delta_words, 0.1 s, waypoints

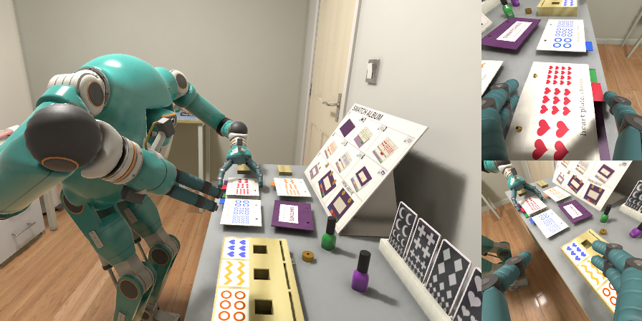R -80 210 465, 47 57 68, 82 1 -57, 83, tips 0 -51 145, 12 49 147, -12 49 147. L 10 362 882, 6 57 -82, -100 6 -2, 117, tips 0 67 146, 12 -66 147, -12 -67 147. Base. Camera 388, 1 31 95, 100 -3 0

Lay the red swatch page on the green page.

R right 0 open 1t500500500i500499500m500499500 L right 1 down 6 near 1 tipaway 0 close 1t500499500i500500500m500501500 B500500500
